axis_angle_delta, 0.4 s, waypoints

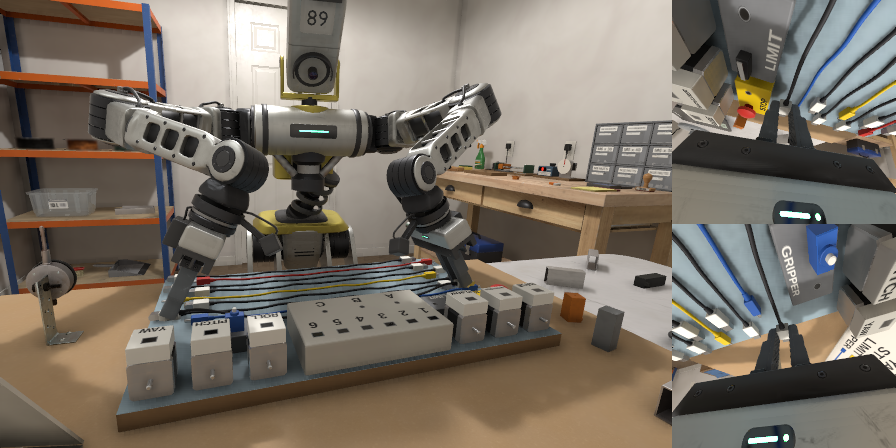R 523 -267 65, 6 -44 -90, 100 -1 7, 15. L 490 193 62, -2 53 -85, -99 -13 -6, 15. Base. Camera 1002 -168 285, -94 25 -22, 25 97 3

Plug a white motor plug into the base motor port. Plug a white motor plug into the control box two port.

right position: 0.2 2.9 3.6; rotation: 0.62 -0.54 -0.57 19.9; gripper: 0.0
left position: 0.3 0.4 3.7; rotation: -0.54 -0.61 0.58 18.6; gripper: 0.0
base: 0.0 0.0 0.0
